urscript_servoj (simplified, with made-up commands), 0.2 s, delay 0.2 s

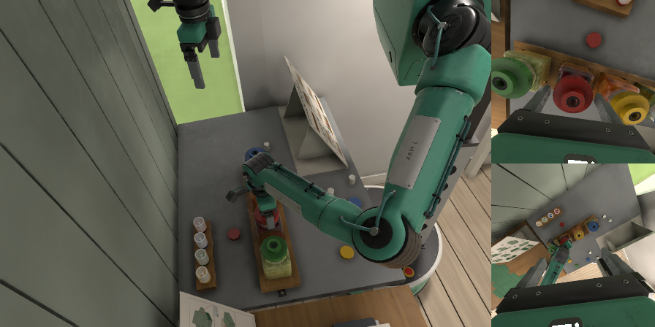R joints 120 -13 -110 57 129 -86 75, 594 187 613, 0 0 -100, -20 -98 0, 110. L joints 42 52 -71 103 57 -77 -116, 498 293 153, 0 0 -100, 25 -97 0, 88. Torso joints 890. Base. Camera 430 874 1062, 11 -65 -75, -99 -2 -13
right: servoj([2.0975, -0.2331, -1.9209, 0.9892, 2.2499, -1.4956, 1.3072])
right: rq_move(0)
left: servoj([0.7314, 0.9023, -1.2407, 1.7910, 0.9988, -1.3441, -2.0172])
left: rq_move(51)
set_torso([0.890])
set_base([0.000, 0.000, 0.0000])

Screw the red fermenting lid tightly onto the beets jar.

left: servoj([0.6270, 0.8777, -1.0986, 1.7934, 0.9514, -1.4021, -1.1871])
set_base([0.000, 0.000, -0.0001])
